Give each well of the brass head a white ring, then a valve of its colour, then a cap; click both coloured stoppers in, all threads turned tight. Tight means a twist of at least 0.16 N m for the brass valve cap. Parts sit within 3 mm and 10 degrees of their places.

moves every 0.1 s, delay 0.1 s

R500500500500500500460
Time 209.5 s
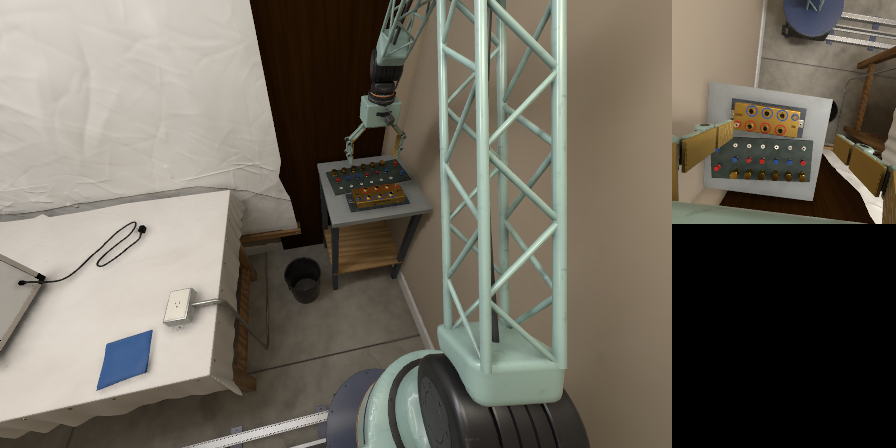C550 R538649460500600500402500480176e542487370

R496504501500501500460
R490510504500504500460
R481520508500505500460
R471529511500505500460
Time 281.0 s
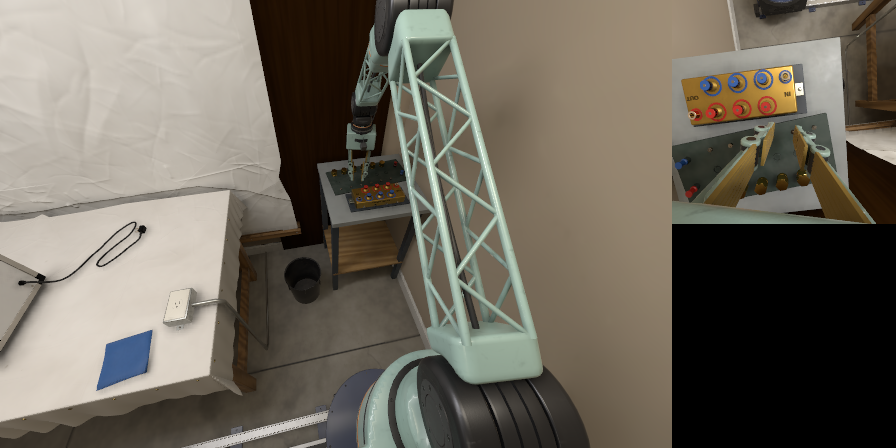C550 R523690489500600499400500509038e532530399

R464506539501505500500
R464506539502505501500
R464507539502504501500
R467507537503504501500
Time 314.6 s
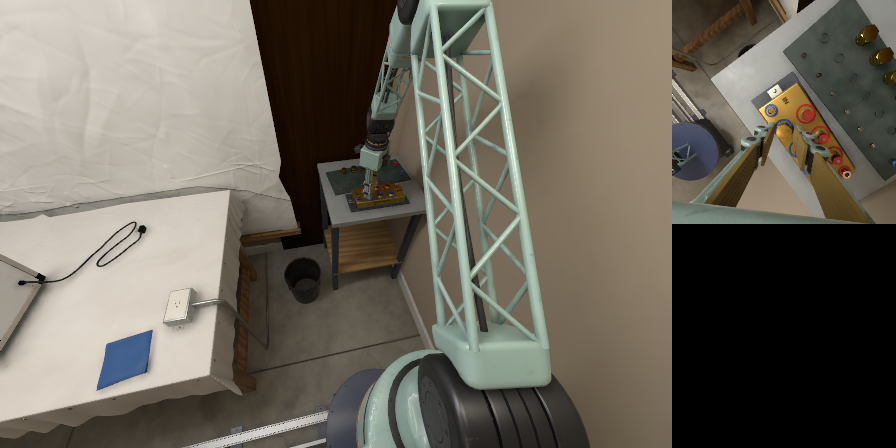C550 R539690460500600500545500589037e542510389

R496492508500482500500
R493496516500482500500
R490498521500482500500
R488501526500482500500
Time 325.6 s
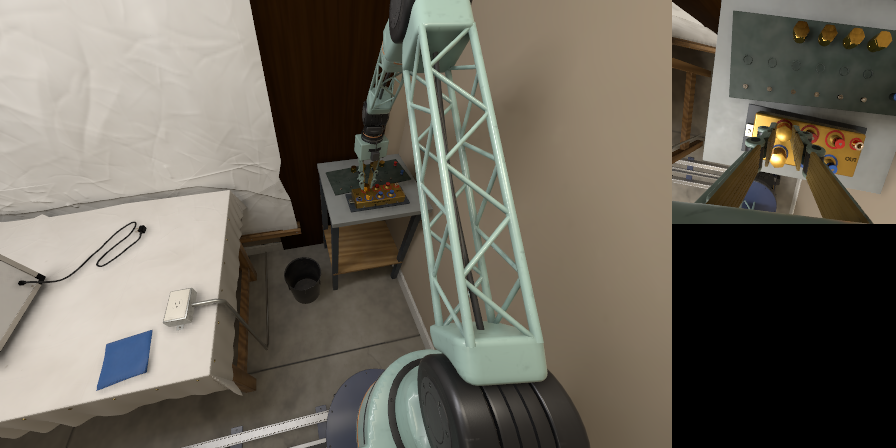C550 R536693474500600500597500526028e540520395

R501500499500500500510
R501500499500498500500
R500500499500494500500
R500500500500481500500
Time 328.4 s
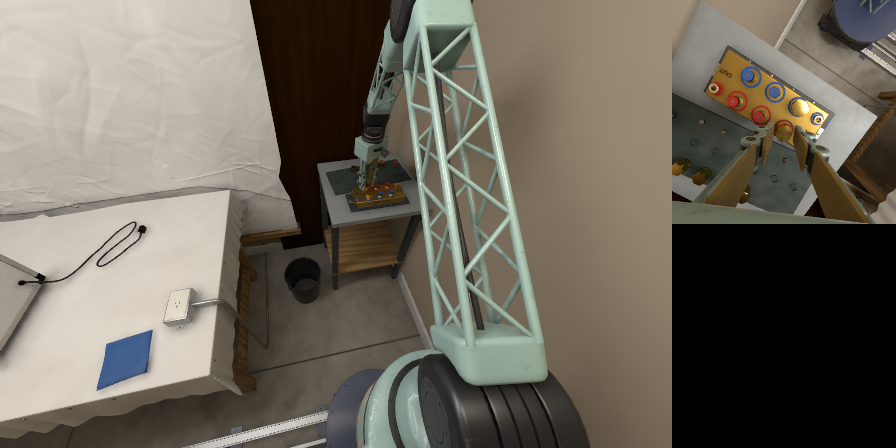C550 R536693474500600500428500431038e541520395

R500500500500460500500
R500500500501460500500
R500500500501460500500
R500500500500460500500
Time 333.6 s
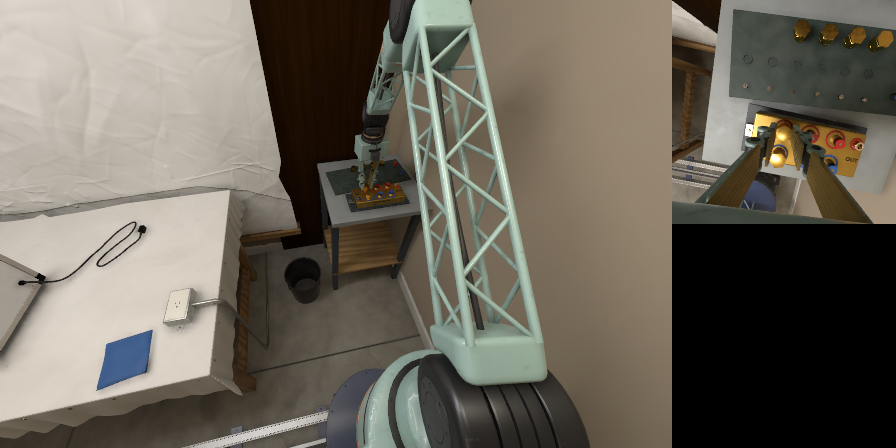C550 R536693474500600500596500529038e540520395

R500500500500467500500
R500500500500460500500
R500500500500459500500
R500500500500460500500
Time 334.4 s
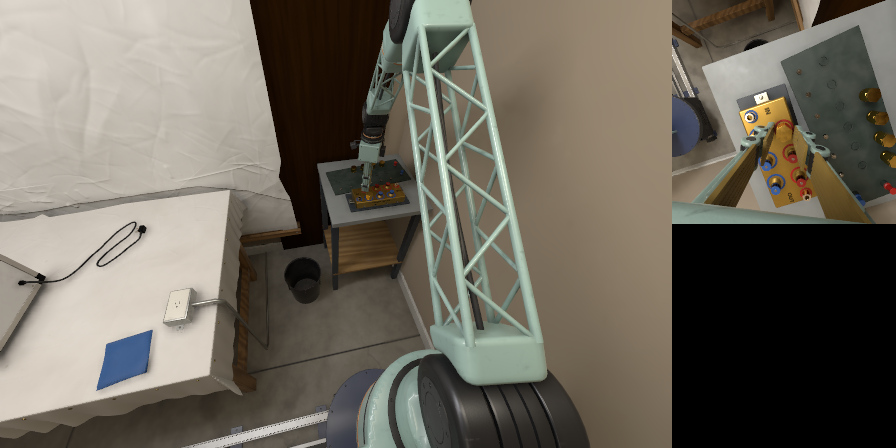C550 R536693474500600500511500599038e540520395

R500500500500460500500
R500500500500460500500
R500500500500460500500
R500500500500460500500
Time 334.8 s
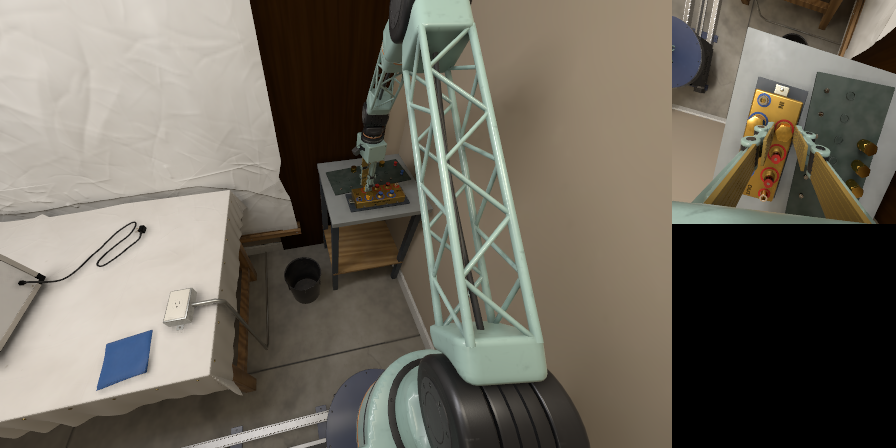C550 R536693474500600500452500588038e540520395

R500500500500460500500
R500500500500459500500
R500500500500459500500
R500500500500460500500
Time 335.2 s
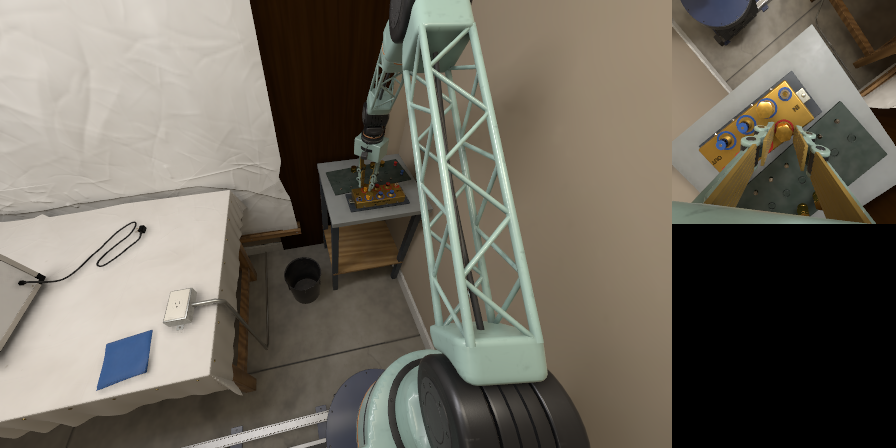C550 R536693474500600500410500544038e540520395

R500500500500460500500
R500500500500460500500
R500500500500460500500
R500500500500460500500
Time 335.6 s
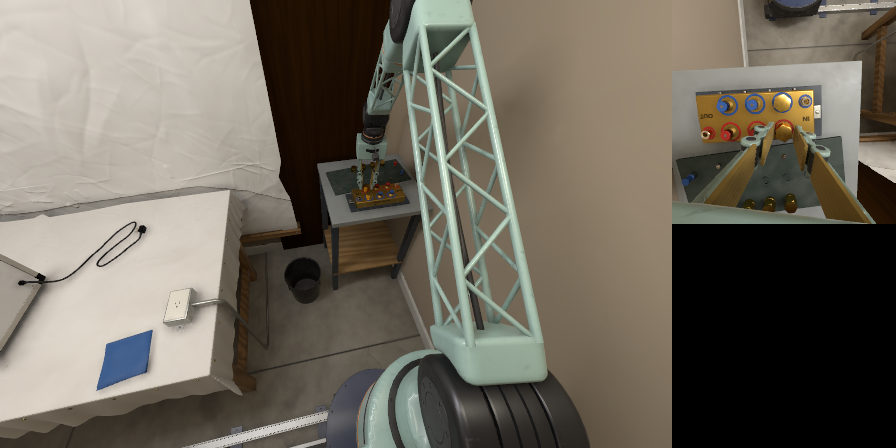C550 R536693474500600500401500485038e541520395

R500500500500460500500
R500500500500460500500
R500500500500460499500
R500500500500460499500
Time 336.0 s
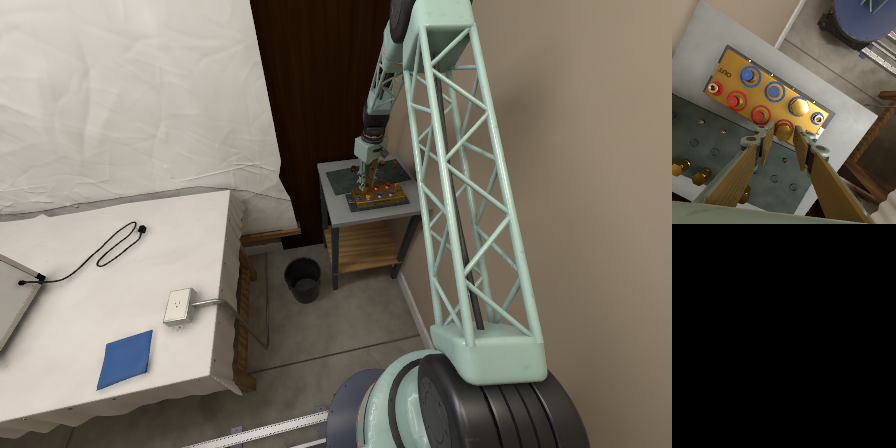C550 R536693474500600500428500431038e540520395

R500500500500460500500
R501500500500460500500
R501500500500459500500
R500500500500460500500
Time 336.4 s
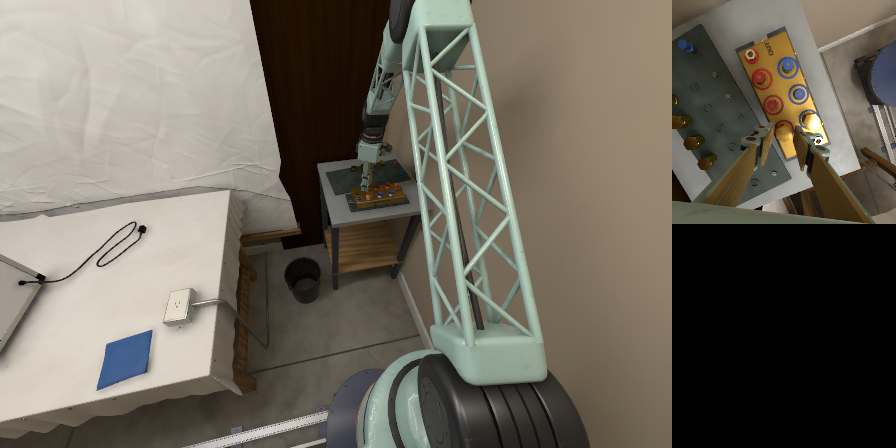C550 R537693474500600500481500402038e540520395

R500500500500460500500
R500500500500460500500
R500500500500460500500
R500500500500460500500
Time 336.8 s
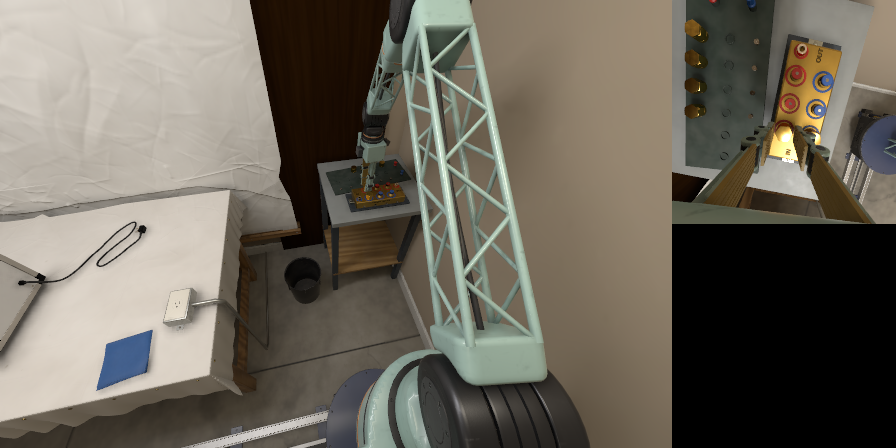C550 R537693474500600500541500409038e540520395

R500500500500464500484
R500500500500478500500
R500500500500497500500
R500500500500519500500
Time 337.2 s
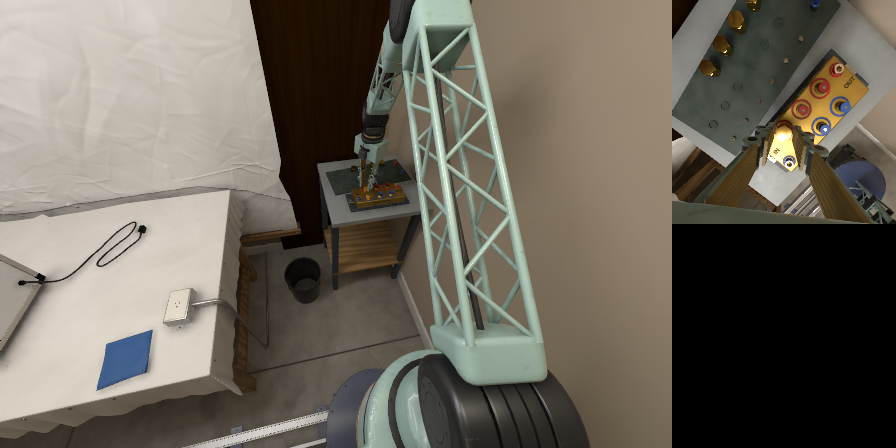C550 R536693474500600500568500427029e540520395

R500500499500534500500
R500500499500541500500
R500500500500542500500
R500500500500541500490
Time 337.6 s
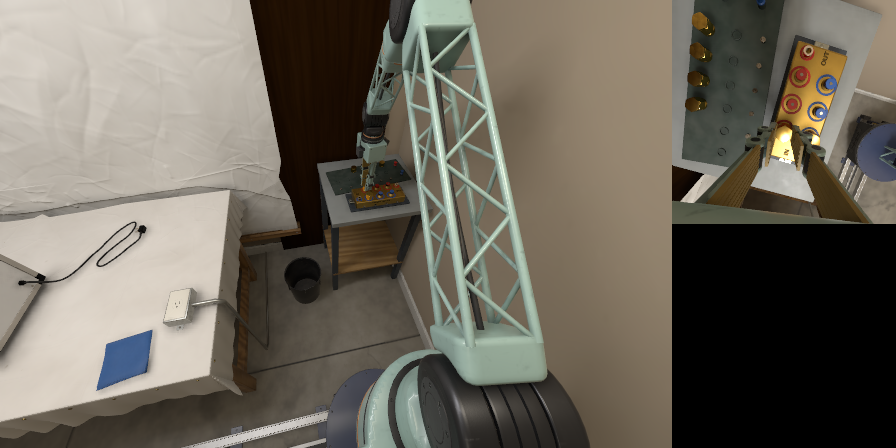C550 R536693474500600500519500402028e540520395

R500500500500541500500
R500500500500540500500
R500500500500540500500
R500500500500541500500
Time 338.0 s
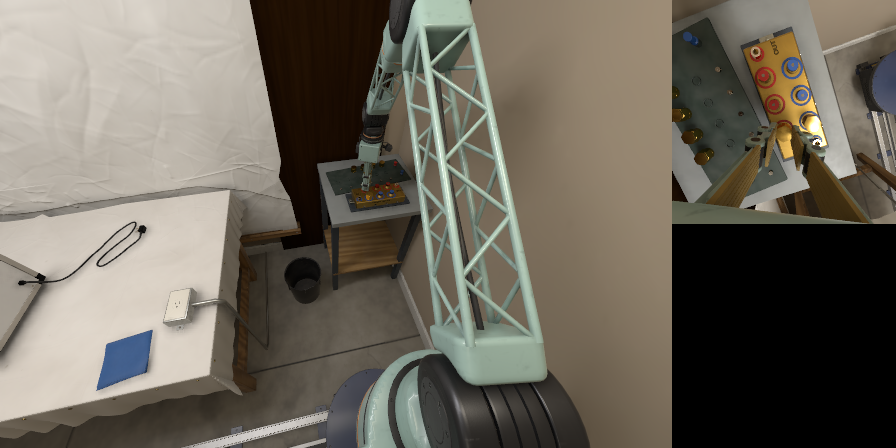C550 R537693474500600500459500409028e540520395

R500500500500541500500
R500500500500541500500
R500500500500541500500
R500500500500540500500
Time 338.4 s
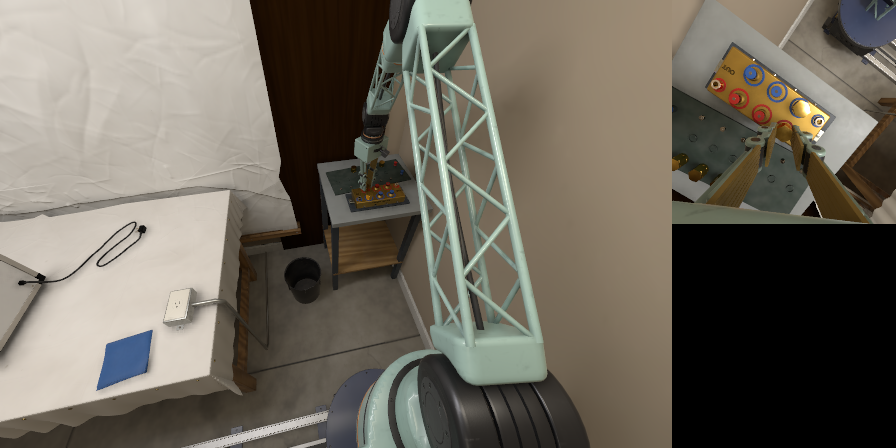C550 R536693474500600500413500451028e540520395

R500500500500540500500
R500500500500541500500
R500500500500541500500
R500500500500540500500
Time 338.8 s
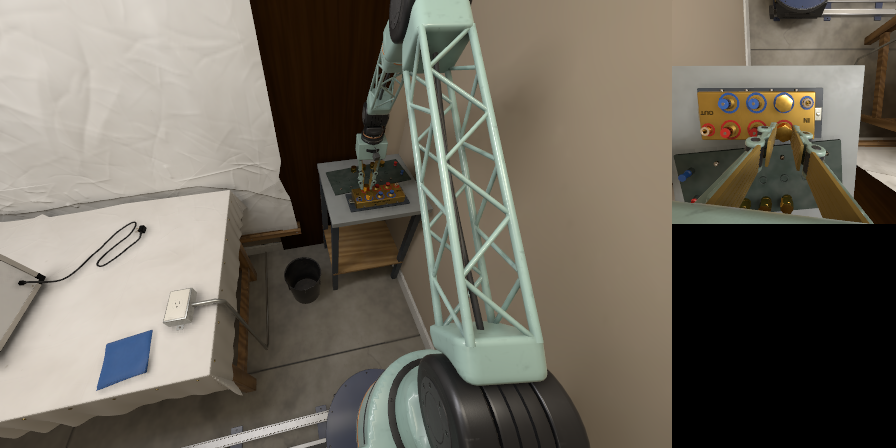C550 R536693474500600500401500510028e540520395

R500500500500541500500
R500500500500541500500
R500500500500541500500
R500500500500541500500
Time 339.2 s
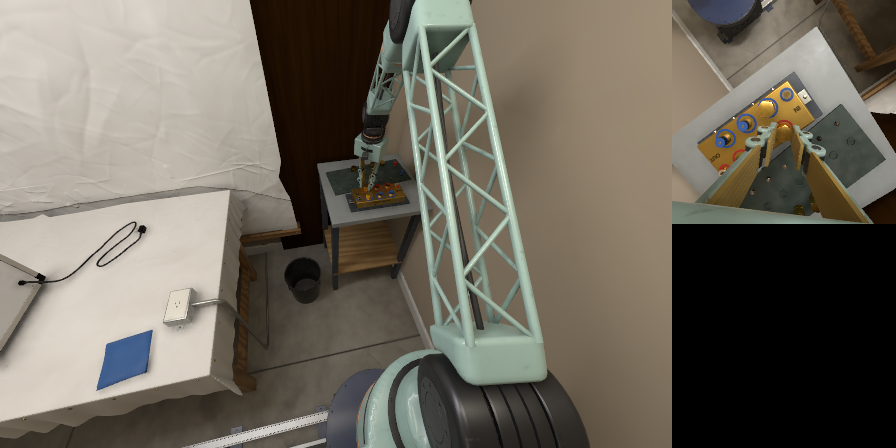C550 R536693474500600500425500566028e540520395

R500500500500540500500
R501500500500540500500
R501500500500541500500
R501500500500541500500
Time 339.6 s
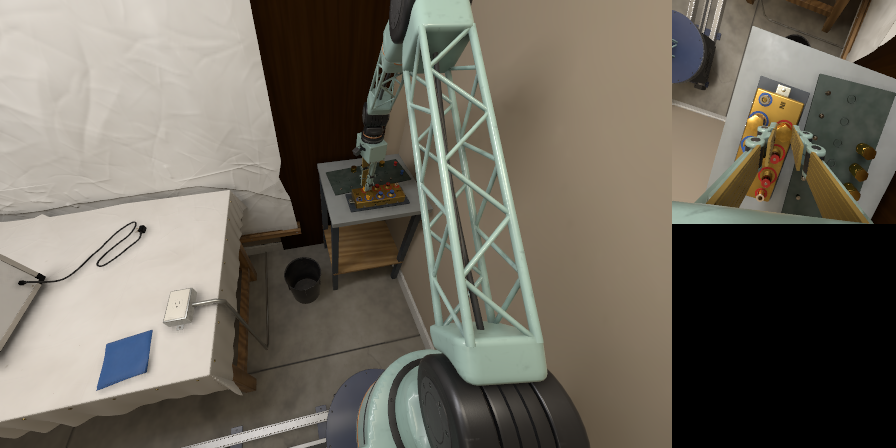C550 R536693474500600500477500597028e541520395

R500500500500541500500
R500500500500541500500
R500500500500540500500
R501500500500540500500
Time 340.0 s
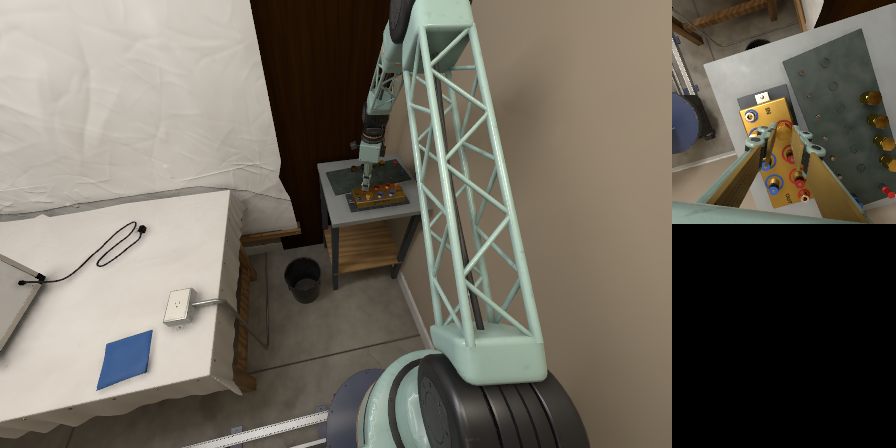C550 R536693474500600500538500593028e540520395

R501500500500541500500
R501500500500541500500
R500500499500540500500
R500500499500540500500
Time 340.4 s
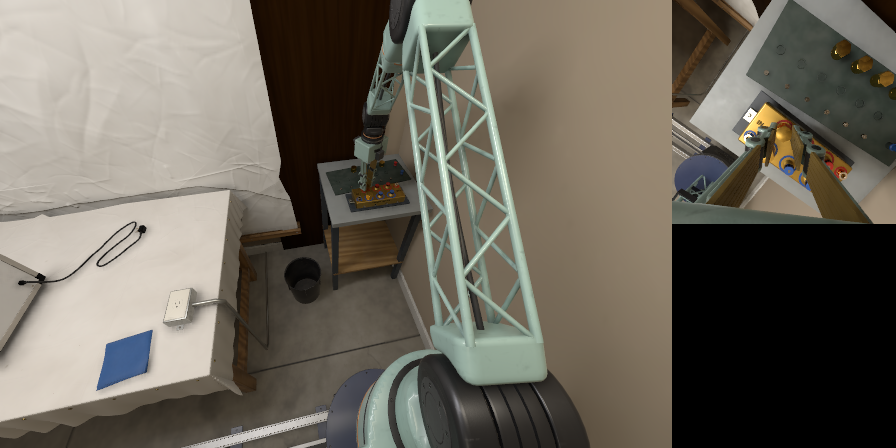C550 R536693474500600500584500554028e540520395

R500500499500533500500
R501500499500517500500
hold
hold
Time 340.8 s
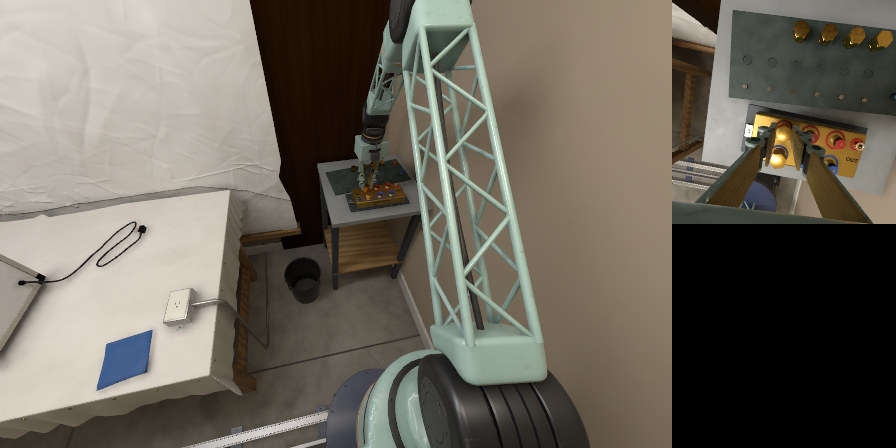C550 R536693474500600500597500526028e540520395

R500500499500498500510
R500500499500494500500
R500500499500480500500
R500500500500466500500
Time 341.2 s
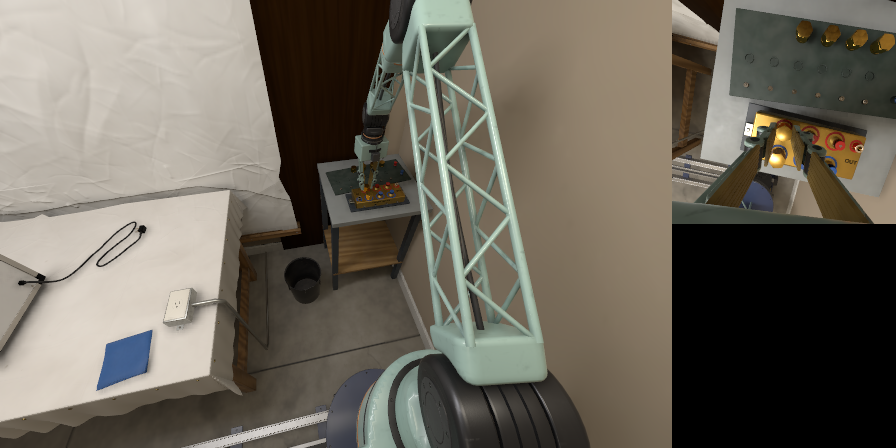C550 R536693474500600500592500538038e540520395

R500500500500460500500
R500500500500459500500
R500500500500460500500
R500500500500460500500
